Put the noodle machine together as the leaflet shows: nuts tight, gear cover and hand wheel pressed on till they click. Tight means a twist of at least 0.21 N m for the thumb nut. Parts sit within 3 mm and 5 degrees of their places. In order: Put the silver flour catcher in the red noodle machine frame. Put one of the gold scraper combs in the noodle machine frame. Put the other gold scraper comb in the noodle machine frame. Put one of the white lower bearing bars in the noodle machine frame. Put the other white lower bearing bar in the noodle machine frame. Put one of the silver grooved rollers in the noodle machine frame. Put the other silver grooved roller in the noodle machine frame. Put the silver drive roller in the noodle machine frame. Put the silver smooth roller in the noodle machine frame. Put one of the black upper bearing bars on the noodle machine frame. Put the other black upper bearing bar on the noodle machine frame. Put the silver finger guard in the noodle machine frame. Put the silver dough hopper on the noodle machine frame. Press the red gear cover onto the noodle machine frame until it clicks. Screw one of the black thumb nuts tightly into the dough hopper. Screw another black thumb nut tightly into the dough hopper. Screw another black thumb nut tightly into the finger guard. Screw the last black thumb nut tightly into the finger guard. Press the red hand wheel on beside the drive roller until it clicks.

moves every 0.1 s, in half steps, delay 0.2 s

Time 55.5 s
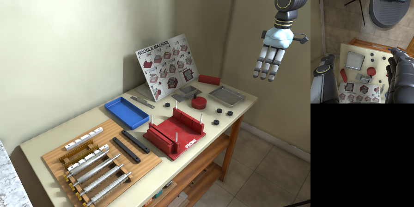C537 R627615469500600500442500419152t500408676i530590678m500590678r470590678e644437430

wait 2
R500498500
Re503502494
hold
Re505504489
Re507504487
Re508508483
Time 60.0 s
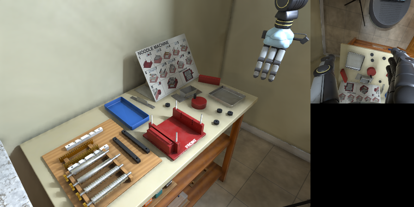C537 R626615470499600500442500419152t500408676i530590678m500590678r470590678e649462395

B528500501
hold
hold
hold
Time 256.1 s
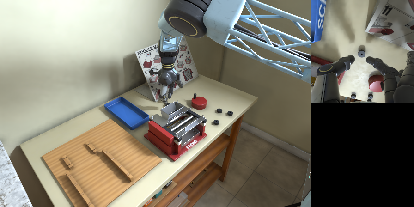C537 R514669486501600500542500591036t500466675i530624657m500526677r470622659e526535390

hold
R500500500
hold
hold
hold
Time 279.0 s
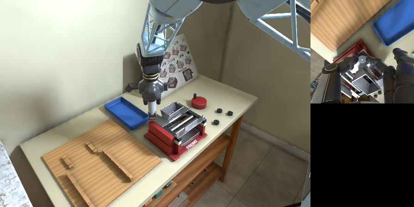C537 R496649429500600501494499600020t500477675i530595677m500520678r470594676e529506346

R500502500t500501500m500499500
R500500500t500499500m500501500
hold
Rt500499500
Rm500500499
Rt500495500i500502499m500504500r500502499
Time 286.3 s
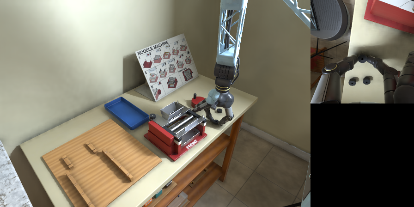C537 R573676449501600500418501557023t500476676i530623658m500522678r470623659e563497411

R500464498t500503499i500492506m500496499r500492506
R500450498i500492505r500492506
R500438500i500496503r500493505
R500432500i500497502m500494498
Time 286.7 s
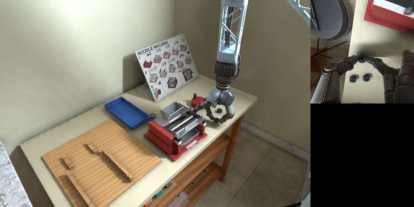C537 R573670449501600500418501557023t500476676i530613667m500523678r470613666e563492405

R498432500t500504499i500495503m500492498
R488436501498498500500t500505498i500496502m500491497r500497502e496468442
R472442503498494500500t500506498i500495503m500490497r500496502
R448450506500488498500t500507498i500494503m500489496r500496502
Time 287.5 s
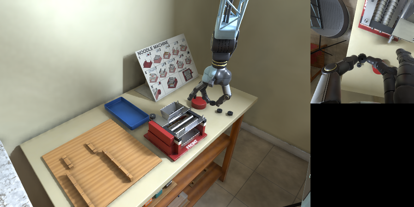C537 R560645451501600500413501548022t500476676i530600674m500522678r470603673e560481384

R389476514500474500500t500506498m500491497r500495502e465520476
R399484515500476500500t500505498m500492497
R415494513500480502500t500506498m500490497r500498501
R439506509500486502500t500507498m500489496
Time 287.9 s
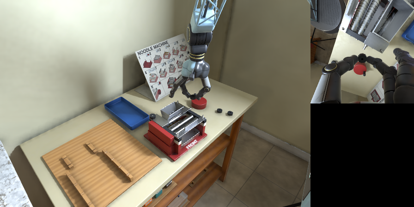C537 R537640455501600500405501530022t500476676i530595676m500522678r470596675e553485378

R460516506500490502500t500506498m500490497
R480516504t500505498m500491497
R496512502t500503499i500503499m500494498r500502499
Ri500506498r500505498
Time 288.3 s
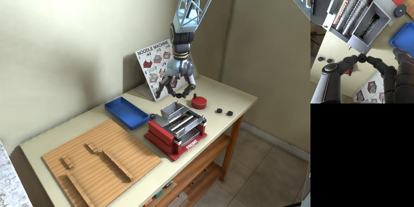C537 R525641456501600500402501521022t500476676i530595676m500522678r470595676e549489379

Ri500507497r500507497
Ri500505497r500506497
hold
Ri500503498r500503498
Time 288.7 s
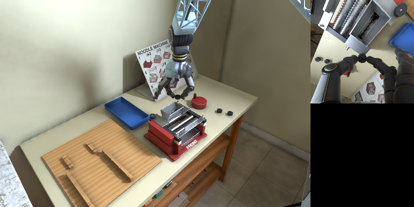C537 R525642457500600500402500521023t500476676i530601674m500522678r470601674e549489380

hold
hold
R500502500
R500508500
R502512502498500500500
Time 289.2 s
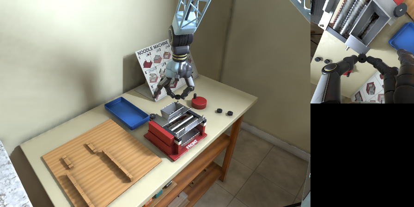C537 R525642457500600500402500521023t500476676i530604671m500522678r470604671e549490380

R502510502
R502508502
R500506500
R500508500
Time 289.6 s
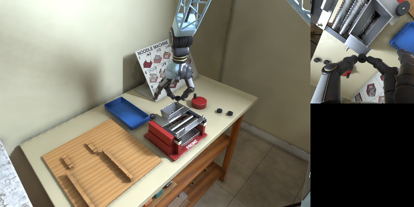C537 R525645457500600499402500521023t500476676i530604671m500522678r470604671e549491382

R500510502
R502512500
R502512500
R500512500
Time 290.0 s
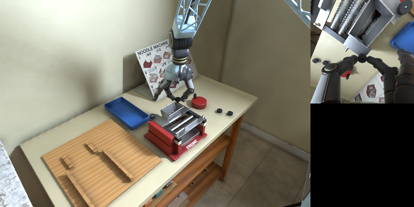C537 R525647457500600499402500521023t500476676i530604671m500522678r470604671e548492383

R500510500e490510499
Re492508497
hold
Rt500505499i500499501m500493498r500499500
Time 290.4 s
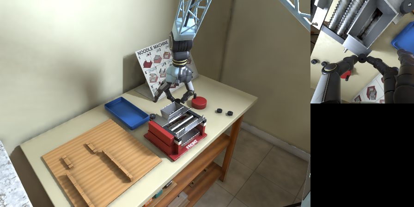C537 R525649457500600499402500521023t500476676i530604671m500522678r470604671e547493383

R500502500i500496502m500491497r500497502
Rt500504499i500497502m500493498
Rt500501500i500500499m500498500r500501500
R500504500t500499500i500503499m500501500r500502499
Rm500501500
R500502500t500499500m500501500
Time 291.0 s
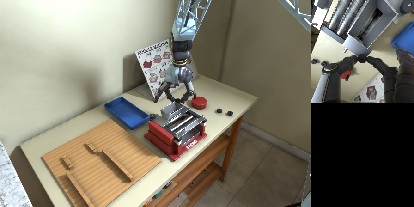C537 R525649457500600499402500521023t500476676i530602672m500522678r470603673e547493383

Rt500499500m500501500
R500498496t500496500i500499500m500504500
R496496480t500495500m500504500
R496496464502500500500i500503497r500504498
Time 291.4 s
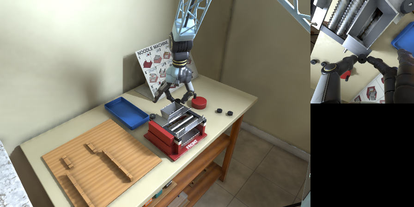C537 R525649457500600499402500521027t500474676i530605672m500524678r470604672e547494383

R512496462i500512492m500502500r500512492
R530498483i500515490r500515489
R534500539i500512491r500514490
R517500581i500510493r500510492
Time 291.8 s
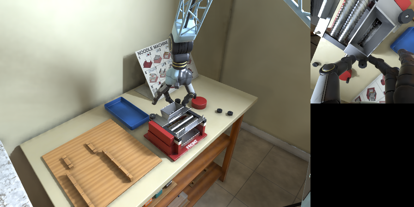C537 R526648450500600500402500521035t500470676i530611667m500528678r470611668e548490379

R478500577r500505496
R445502528500500500500m500491499e472532499
R443500458m500498500e474508461
R473500416i500501499r500505496e490482445
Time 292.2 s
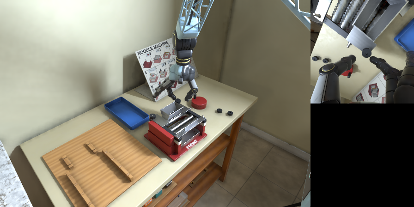C537 R526648463500600499402500521037t500469676i530623658m500530678r470621660e547495385

R518500426e514466462
R553500472t500507499r500503497e526472497
R557500540t500503499e522494536
R529500581e506518552
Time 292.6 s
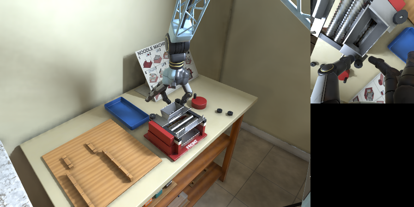C537 R524648450500600500402500520037t500468676i530624657m500528678r470624657e548490379

R480500573
R442502526m500491498
R441498460m500497499
R473500418m500499500
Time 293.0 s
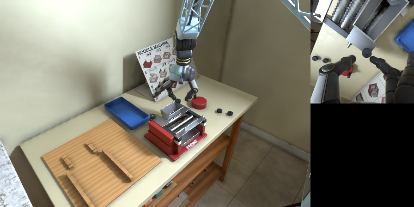C537 R526648462500600500402500520036t500470676i530624657m500530678r470624657e546495385

R520500425m500501500e512468461
R553500470t500508499
R557500540t500503500
R529500583t500501500
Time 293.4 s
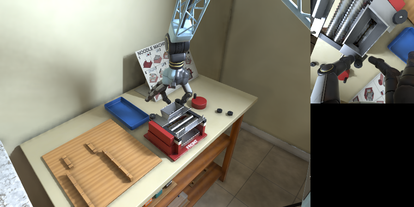C537 R524648450500600500402500520037t500468676i530624657m500528678r470624657e548490379

R480502575m500494499
R442502526m500492499e470534499
R443498458m500497500e474508461
R473498416m500499500e490482445
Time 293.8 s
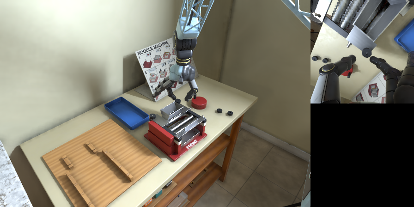C537 R528649462500600500402500520037t500470676i530624657m500531678r470624657e548494386

R518500426e514466462
R553500472t500507499e526470497
R557500540t500503500e522494536
R529500581t500501500e508518553
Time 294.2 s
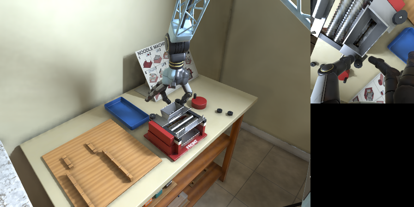C537 R524648450500600500402500520037t500468676i530624657m500528678r470624657e548490379

R480502575e486534536
R445502528m500492498
R443498460m500498500
R473498416
